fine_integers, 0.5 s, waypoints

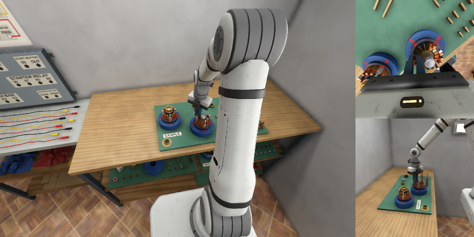R 522 -63 108, 0 0 -100, -69 -72 0, 6. Base. Camera 1 137 680, 66 -11 -74, -17 -99 0
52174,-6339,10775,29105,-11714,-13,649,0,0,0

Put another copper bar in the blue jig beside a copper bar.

52222,-6338,11011,29183,-11744,-38,2149,14,0,0
